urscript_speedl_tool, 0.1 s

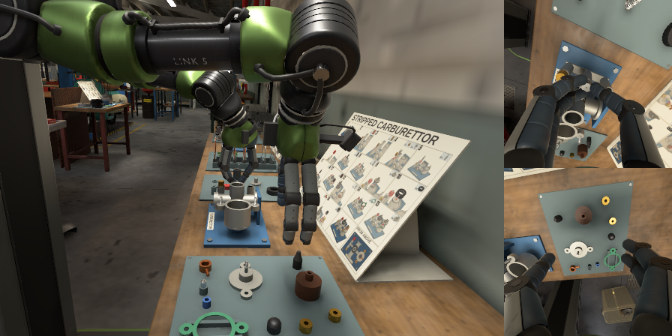R 66 184 399, 0 100 0, 7 0 -100, 99, tips 0 -59 145, 12 57 147, -12 57 147. L -24 244 713, -2 100 0, 92 2 38, 3, tips 0 11 145, 12 -9 146, -12 -8 147. Base. Camera 331, 2 28 96, 100 -6 0

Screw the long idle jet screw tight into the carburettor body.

speedl(in_tool([0.000, 0.000, 0.000, 0.00, 0.00, 0.00]), a=5) # right
rq_move(54) # right
set_thumb([0.000, 0.000, 0.000]) # right
set_index([0.000, 0.000, 0.000]) # right
set_middle([0.000, 0.000, 0.000]) # right
speedl(in_tool([-0.006, 0.001, 0.001, -0.04, -0.06, 1.49]), a=5) # left
rq_move(255) # left
set_thumb([0.000, 0.000, 0.000]) # left
set_index([0.000, 0.000, 0.000]) # left
set_middle([0.000, 0.000, 0.000]) # left
set_base([0.000, 0.000, 0.00])
